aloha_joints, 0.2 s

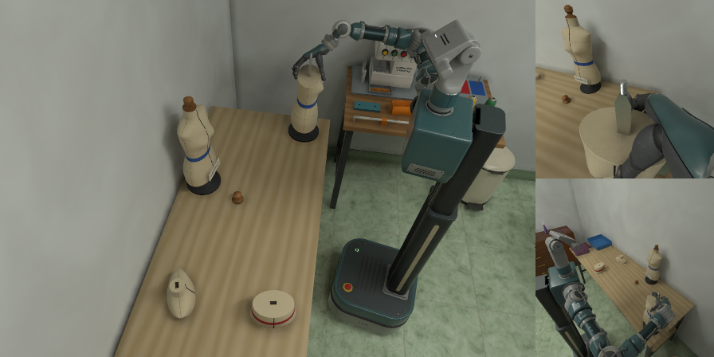R joints 59 81 -54 96 117 -56 7, 519 -303 1107, -12 57 -81, 98 19 -1, 96, tips -1 -11 121, 22 101 122, 3 103 124, -15 101 120, -29 119 90. Torso joints 760. Base. Camera 220 1030 2113, 21 -59 -78, -94 -34 0
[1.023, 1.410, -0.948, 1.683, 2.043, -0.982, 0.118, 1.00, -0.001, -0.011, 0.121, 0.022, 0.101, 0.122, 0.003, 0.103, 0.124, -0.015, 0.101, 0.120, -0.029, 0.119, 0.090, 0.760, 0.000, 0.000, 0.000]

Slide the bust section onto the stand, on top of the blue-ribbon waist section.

[1.029, 1.409, -0.943, 1.676, 2.044, -0.997, 0.121, 1.00, -0.001, -0.012, 0.121, 0.022, 0.103, 0.122, 0.003, 0.105, 0.124, -0.015, 0.103, 0.120, -0.030, 0.121, 0.088, 0.760, 0.000, 0.000, 0.000]
